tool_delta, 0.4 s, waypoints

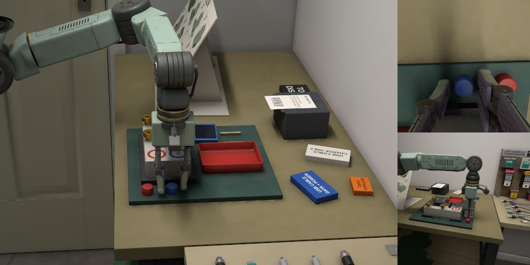R -37 725 1159, 0 100 0, -100 0 -8, 33. Camera 767, 1 47 88, 100 -2 0

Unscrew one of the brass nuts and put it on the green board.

R493499433500500575500
